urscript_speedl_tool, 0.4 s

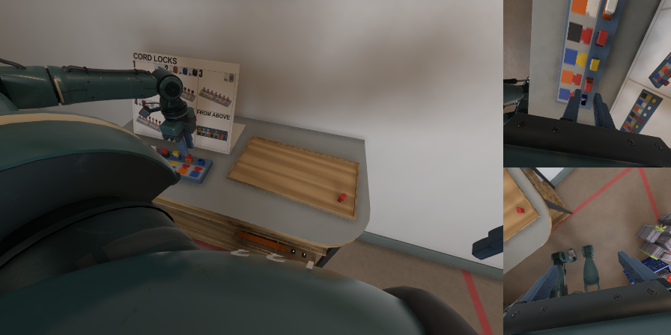R 336 249 51, 0 100 0, 77 0 -64, 110. L -206 431 471, 1 100 -1, 26 1 97, 24. Base. Head 40 48. Camera 1281, 0 74 67, 100 0 0

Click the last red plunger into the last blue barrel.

speedl(in_tool([0.000, 0.000, 0.000, 0.00, 0.00, 0.00]), a=5) # right
rq_move(0) # right
speedl(in_tool([-0.178, -0.012, -0.007, -0.01, 0.00, -0.29]), a=5) # left
rq_move(200) # left
set_base([0.000, 0.000, 0.000])
set_head([0.00, 0.00])
